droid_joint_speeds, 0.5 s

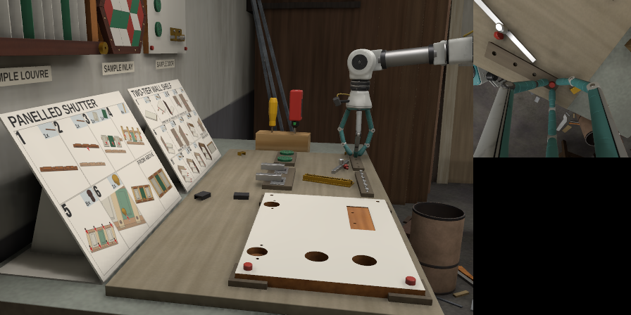R joints 97 126 -101 84 -93 83 -105, 111 -750 39, 0 0 -100, -45 -89 0, 19, tips 0 -16 199, 14 8 199, -14 8 200. Torso joints 375. Base. Camera 890 503 360, -28 -93 -23, -96 29 1

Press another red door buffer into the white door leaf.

[-0.01, 0.00, 0.01, 0.00, 0.00, 0.00, 0.00, 0.94, 0.000, 0.008, 0.000, -0.008, -0.004, 0.000, 0.008, -0.006, -0.001, 0.000, 0.000, 0.000, 0.000]
